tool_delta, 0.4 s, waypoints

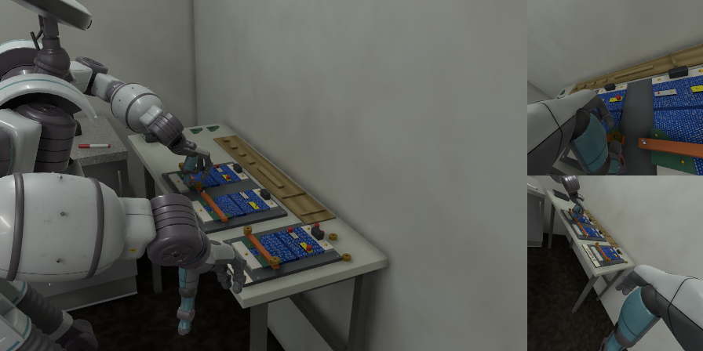R -87 630 791, 0 100 0, 51 0 86, 119, tips 21 -14 152, 30 130 154, 6 130 155. L -206 787 1625, 1 100 -1, -51 -1 -86, 17, tips 24 -32 134, 25 -85 135, 9 -55 93. Base. Camera 824, 1 42 91, 100 -2 0

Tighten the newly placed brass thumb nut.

R501500499500500500500t500500500i500500500m500500500 L498500514501498497500t500499500i500500500m500500499 B500500500
